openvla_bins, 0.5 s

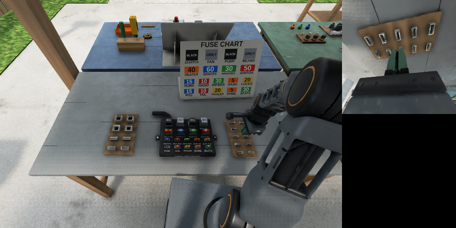R 336 77 727, 1 58 81, 0 -81 58, 4. Base. Head 8 54. Camera 703, 0 -59 -81

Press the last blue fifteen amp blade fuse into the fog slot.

41 134 111 128 128 128 0 128 128 128 128 128
